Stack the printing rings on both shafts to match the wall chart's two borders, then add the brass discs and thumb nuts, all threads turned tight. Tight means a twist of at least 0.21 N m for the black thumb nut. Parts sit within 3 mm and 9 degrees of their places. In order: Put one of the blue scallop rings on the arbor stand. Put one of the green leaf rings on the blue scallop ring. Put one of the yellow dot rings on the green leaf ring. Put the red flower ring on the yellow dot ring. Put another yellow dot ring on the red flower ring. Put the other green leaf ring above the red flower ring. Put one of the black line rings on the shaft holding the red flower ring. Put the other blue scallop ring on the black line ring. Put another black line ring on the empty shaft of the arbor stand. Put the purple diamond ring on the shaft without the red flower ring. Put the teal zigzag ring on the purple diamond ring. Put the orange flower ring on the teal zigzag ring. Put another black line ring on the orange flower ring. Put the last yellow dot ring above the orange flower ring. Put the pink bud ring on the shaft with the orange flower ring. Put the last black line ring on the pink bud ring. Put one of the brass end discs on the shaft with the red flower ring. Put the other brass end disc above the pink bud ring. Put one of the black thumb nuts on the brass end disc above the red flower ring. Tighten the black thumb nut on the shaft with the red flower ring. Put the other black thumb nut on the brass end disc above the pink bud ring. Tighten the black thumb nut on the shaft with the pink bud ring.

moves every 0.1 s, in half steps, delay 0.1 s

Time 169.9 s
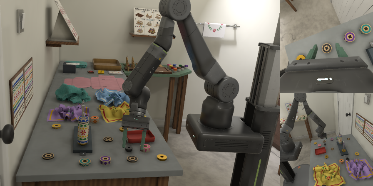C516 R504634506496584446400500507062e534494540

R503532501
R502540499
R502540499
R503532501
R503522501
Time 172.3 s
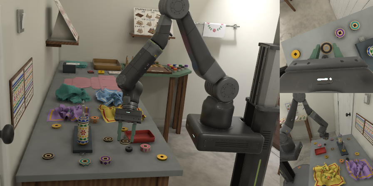C516 R494629514496584445400500508043e533493545

R435452559501504502500
R434452557
R434452557500502500500
R435452559500502500500
R435452559500502500500
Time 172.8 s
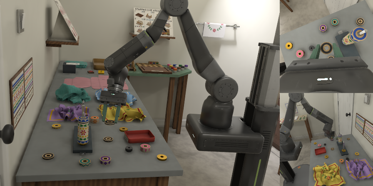C516 R475616531494584446401500510043e534491556

R436452556500502500500
R434452557500504500500
R434454557
R435456559501502502500
R433464560501502502500
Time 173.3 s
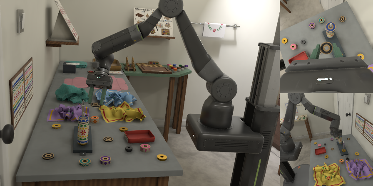C516 R457603547494584446401501513043e532492564

R434474557
R446492547500502500500
R462506533
R482512516
R495510504
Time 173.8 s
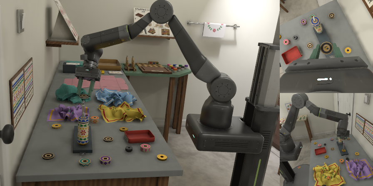C516 R442600560493584446401501514043e524499571

hold
hold
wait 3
R503500497
hold
hold
